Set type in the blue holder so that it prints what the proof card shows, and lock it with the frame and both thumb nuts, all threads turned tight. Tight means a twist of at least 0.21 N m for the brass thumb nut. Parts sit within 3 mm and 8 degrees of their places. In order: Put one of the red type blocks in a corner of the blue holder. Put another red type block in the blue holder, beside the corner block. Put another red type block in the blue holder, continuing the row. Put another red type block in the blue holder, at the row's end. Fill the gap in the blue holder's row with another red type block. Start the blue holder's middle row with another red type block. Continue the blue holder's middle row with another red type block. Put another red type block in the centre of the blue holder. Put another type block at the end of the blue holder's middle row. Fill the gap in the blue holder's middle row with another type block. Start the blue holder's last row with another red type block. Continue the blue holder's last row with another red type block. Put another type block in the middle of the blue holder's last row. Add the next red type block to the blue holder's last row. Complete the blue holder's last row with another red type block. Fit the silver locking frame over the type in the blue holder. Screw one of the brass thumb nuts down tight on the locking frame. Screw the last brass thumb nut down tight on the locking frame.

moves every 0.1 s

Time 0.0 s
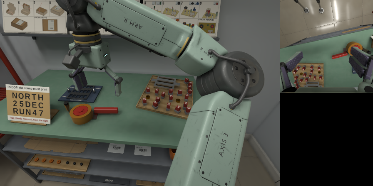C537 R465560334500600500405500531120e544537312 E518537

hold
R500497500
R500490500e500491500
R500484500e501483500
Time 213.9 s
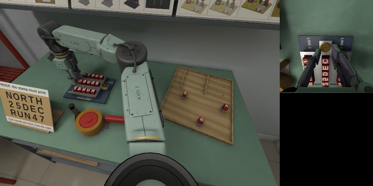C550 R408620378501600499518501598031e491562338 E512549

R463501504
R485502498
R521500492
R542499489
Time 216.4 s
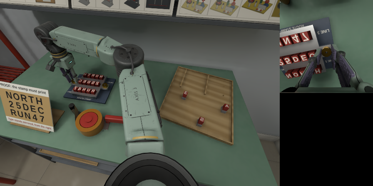C550 R408620377500600500408500540027e488565337 E512549

hold
hold
R500500500500513500500
R500500500500537500490
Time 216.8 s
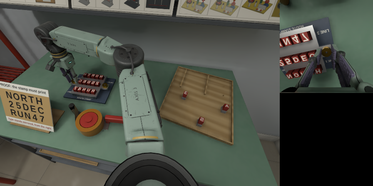C550 R408620377500600500411500546027e488565337 E512549

R500500500500555500500
R500500500500562500500
R500500500500548500500
R500500500500525500500
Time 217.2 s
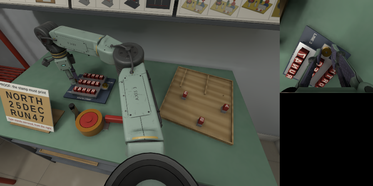C550 R408620377500600500467500594027e488563337 E512549

hold
R500500500
hold
R500500500500514500500
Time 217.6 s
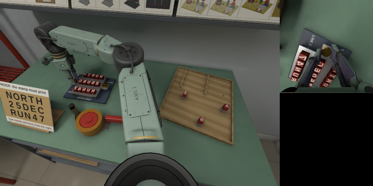C550 R407620377500600500473500596026e488563337 E512549

R500500500500538500500
R500500500500555500500
R500500500500561500500
R500500501500548500500
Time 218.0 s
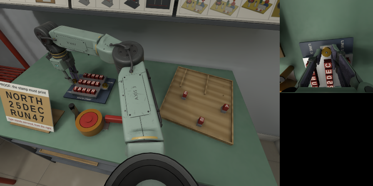C550 R407620377499600499539501592027e488562337 E512549

R500500500501526499500
hold
R500500501500501500500
hold
hold
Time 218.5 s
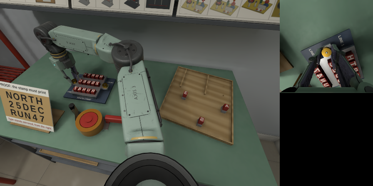C550 R407620377500600500559500581026e488561337 E512549

R500500501500500500510
R500500501500500500506
R500500500
hold
